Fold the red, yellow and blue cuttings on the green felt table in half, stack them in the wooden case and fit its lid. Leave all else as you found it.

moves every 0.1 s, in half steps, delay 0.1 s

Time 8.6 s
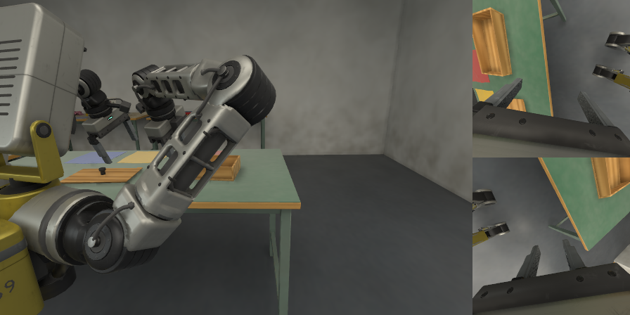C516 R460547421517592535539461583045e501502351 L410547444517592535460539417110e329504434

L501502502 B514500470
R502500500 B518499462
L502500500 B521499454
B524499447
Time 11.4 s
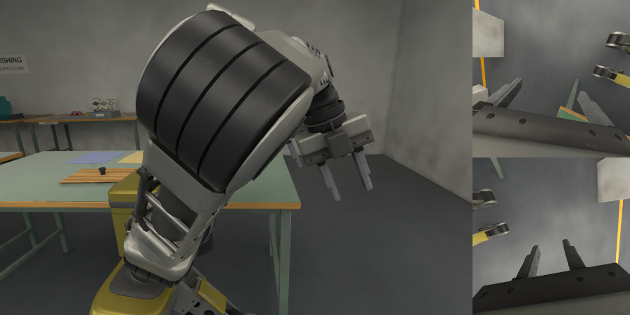C516 R549547353539592496592461491045e496502291 L554547408538592496408539509110e517504480

B512500500
B526500501
L504502499500498500500 B541500500
B552500500
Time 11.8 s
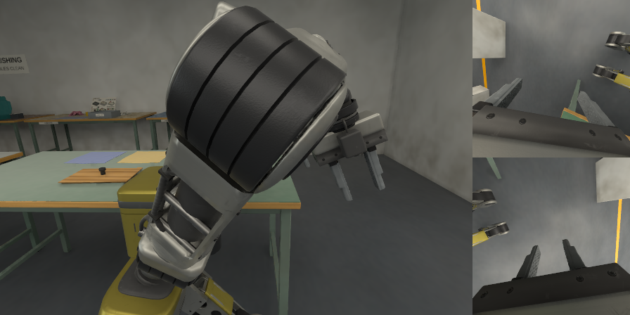C516 R556547353539592496592461491045e502502290 L561547408539592496408539509110e523504480

L502500499500500500500 B558500500
R502500500 B561500500
L500500500 B560500500
B556500501
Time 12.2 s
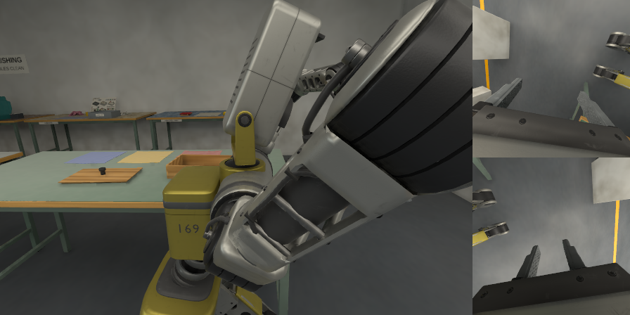C516 R582547350539592496592461491045e525502288 L587547405539592496408539509110e547504478

B548500501
B536500500
B523500500
hold
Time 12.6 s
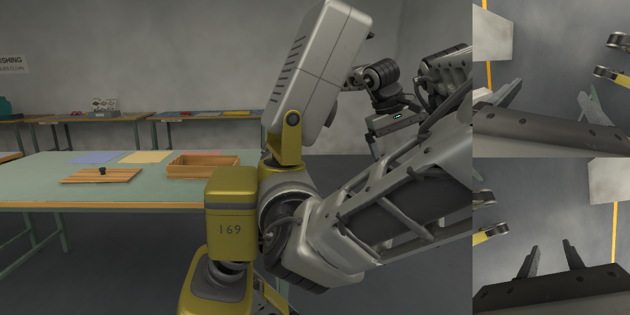C516 R601547349538592496592461491045e547502286 L606547403539592496408539508110e568504476

hold
hold
hold
hold
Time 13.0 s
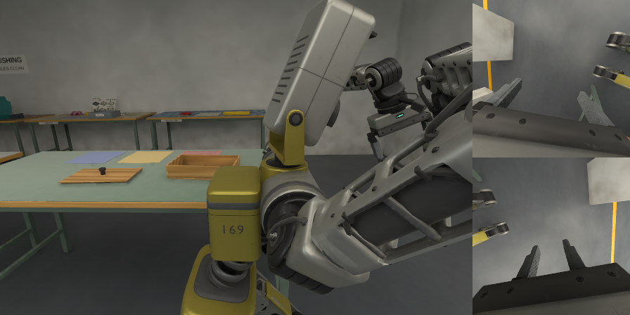C516 R601547349539592496592461491045e549502286 L606547403539592496408539508110e570504476

hold
hold
hold
B503500503
B508500506
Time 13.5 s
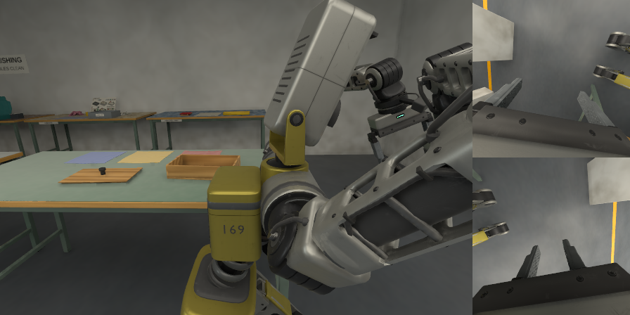C516 R601547349539592496592461491045e549502286 L607547403539592496408539508110e570504476

B513500510
B517500513
B521500516
B525501519
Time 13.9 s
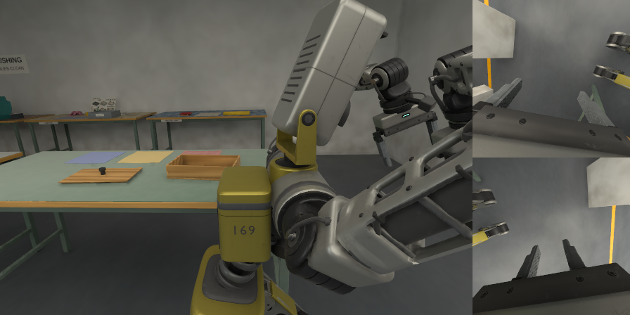C516 R608547351539592498592461494045e556502286 L612547406539592498408539505110e572504477

B529501522
B533501525
B537501527
B540501530
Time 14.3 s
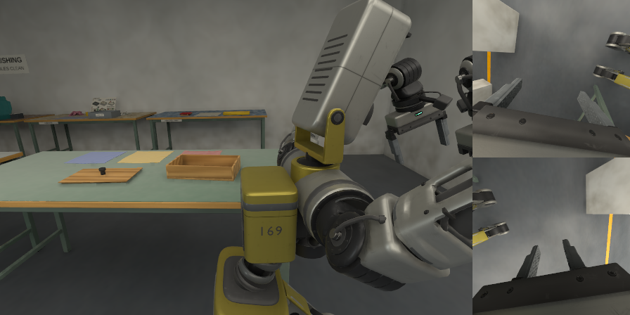C516 R624547357539592500592461501045e575502289 L623547412539592500408539499110e578504480

R501500502 B544501533
L500500502 B547501536
B551502539
B554502541
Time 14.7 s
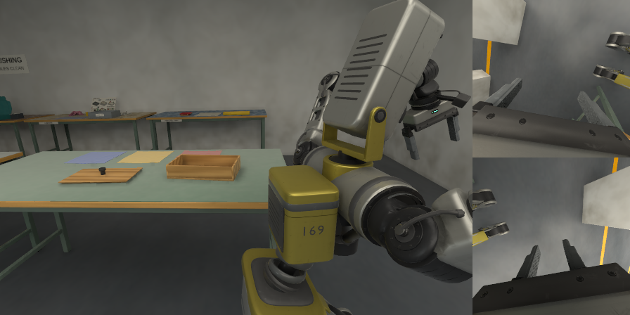C516 R645547367539592504592461510045e603502294 L639547422539592504409539490110e587504485

B557502543
B559502545
B562503547
B565503549
